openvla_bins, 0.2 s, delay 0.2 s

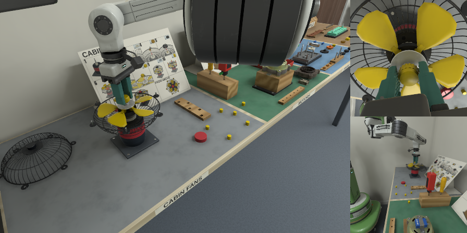R -159 -60 690, 6 81 59, 43 -56 71, 29. Base. Camera 531, -7 -81 -59

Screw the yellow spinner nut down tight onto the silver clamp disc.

128 128 129 133 194 176 54 128 128 128
